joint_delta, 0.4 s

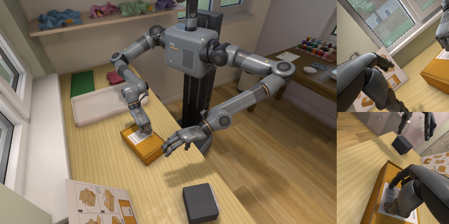R joints 57 38 -64 105 65 -55 4, 533 72 84, 1 1 -100, 34 94 1, 20, tips 17 22 123, 26 72 125, 6 44 75, -13 40 67. L joints -2 92 -19 121 48 -5 34, 573 305 172, 43 -23 -87, -76 42 -49, 96, tips 17 13 122, 29 -104 124, 6 -107 124, -18 -107 121. Torso joints 633. Base. Camera 914 560 783, -55 -47 -69, -64 77 -2

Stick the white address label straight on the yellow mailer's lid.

R525514505516524486511535t500476500i503524499m500500500r500500500 L498501503501500500501500t500500500i501498500m500500500r500500500 B500500500
